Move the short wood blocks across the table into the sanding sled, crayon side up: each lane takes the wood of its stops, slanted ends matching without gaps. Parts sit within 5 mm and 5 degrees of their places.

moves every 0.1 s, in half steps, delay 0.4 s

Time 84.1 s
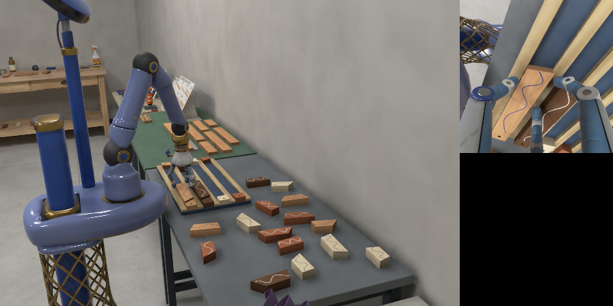C519 R439683711499600501595501532068t500458649i536521649m464522649e418552675

R606492528500562500500t500501500
R618496531498570500500t500501500
R624498532498574500500i499500500
R627502535499574498500
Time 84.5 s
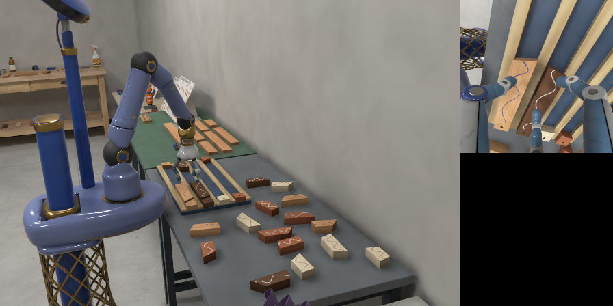C519 R446678713499600501598500520074t500455647i539522647m461523647e417551673

R625506535499572496500
R625510535501574496500
R625514535501574496500
R622514532501570496500e563582538
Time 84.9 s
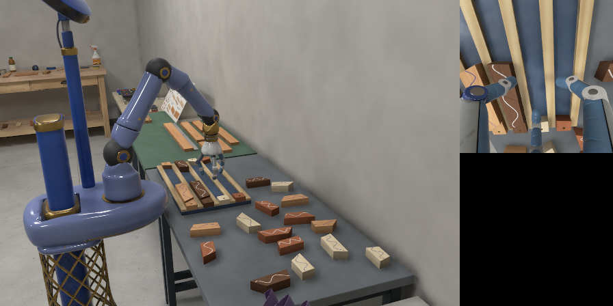C519 R474677721498600500593502464073t500456647i538522647m461522647e428558679

R608512528501564496500e556582530
R589508524501552496500e545576525
R561504519501536496500e531556518
R536502511500522498500
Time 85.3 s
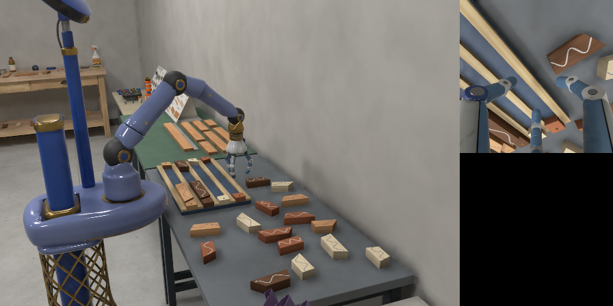C519 R501679728499600500561501421073t500456647i538522647m462522647e441572689

R517500504500512498500
hold
hold
hold
